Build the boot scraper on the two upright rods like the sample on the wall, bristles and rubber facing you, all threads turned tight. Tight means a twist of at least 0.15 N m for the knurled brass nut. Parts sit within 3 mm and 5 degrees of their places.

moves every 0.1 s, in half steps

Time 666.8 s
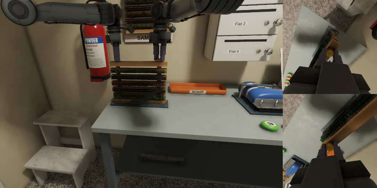C524 R521534436500600500425500566026e545477352 L466534443500600500478500598026e395478398

R500500500500536500500 L500500500500536500500
R500500500500580500500 L500500500500578500500
R500500500500602500500 L500500500498602501500
R500500500500606500500 L500500500500606500500
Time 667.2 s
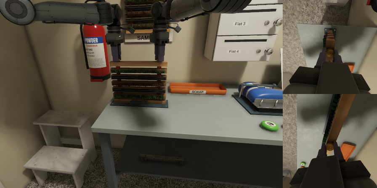C524 R521534436500600500476500597026e549476351 L466534443500600500537500593026e395478394

R500500500500606500500 L500500500500606500500
R500500500500606500500 L500500500500606500500
R500500500500606500500 L499500498500606500500
R500500500500606500500 L499500498500608500500
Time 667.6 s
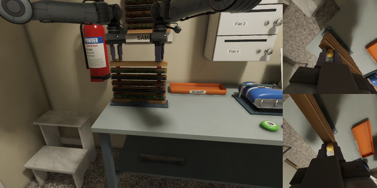C524 R521534436500600500554500584026e555476352 L466534443500600500593500537026e397477388

R500500500500606500500 L499500498500608500500
R500500500500606500500 L499500498498606501500
R500500500500608500500 L499500498498606501500
R500500500500606500500 L499500498500606500500
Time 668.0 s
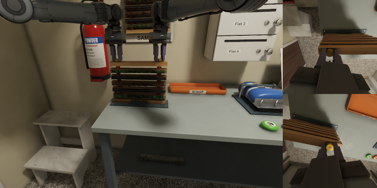C524 R521534436500600500598500519026e560476354 L466534443500600500591500458026e399477382

R500500500500606500500 L499500498500606500500
R500500500500606500500 L499500498500608500500
R500500500500606500500 L499500498500606500500
R500500500500606500500 L497500499501606502500
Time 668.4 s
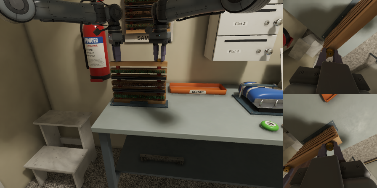C524 R521534436500600500581500442026e565476358 L466534443501600500532500405026e403477378

R500500500500606500500 L497500499501606502500
R500500500500606500500 L497500499498606501500e516502492
R500500500500606500500 L497500499501606502500
R500500500500606500500 L497500499501606502500
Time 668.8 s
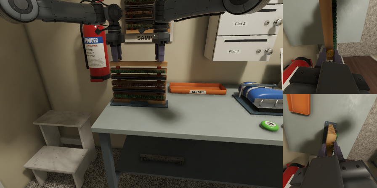C524 R521534436500600500514500401026e568477362 L466534443500600501453501412026e406477376

R500500500500606500500 L497500499500606500500
R500500500500608500500 L498500501500608500500
R500500500500608500500 L498500501499606503500
R500500500500606500500 L498500501501606502500
